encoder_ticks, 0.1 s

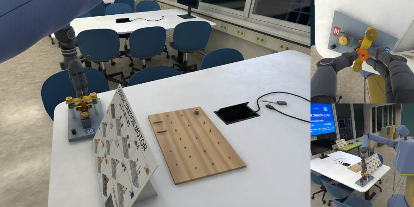R joints 112 17 -114 113 -68 13 -64, 657 18 161, -1 -3 -100, -37 -93 3, 20, tips 0 -22 176, 15 21 177, -15 21 178. Torso joints 620. Base. Camera 123 -710 650, 71 43 -56, 51 -86 -1
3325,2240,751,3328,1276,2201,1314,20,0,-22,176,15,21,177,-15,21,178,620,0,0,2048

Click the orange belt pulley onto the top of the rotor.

3321,2240,750,3329,1278,2194,1316,5,0,-5,169,15,8,173,-15,7,172,620,0,0,2048
